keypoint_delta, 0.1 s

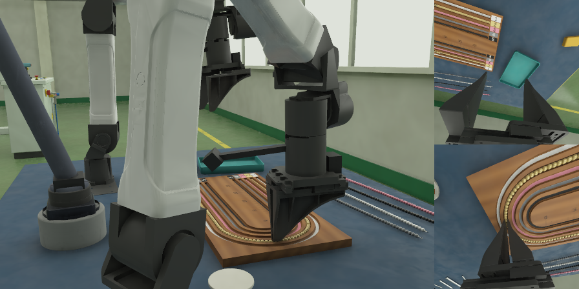R 82 246 545, 3 100 1, -16 -1 99, 4. L -27 99 927, 10 100 -1, -34 4 94, 75. Camera 272, 0 20 98, 100 2 0

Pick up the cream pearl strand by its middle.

R500500500499499504500499496
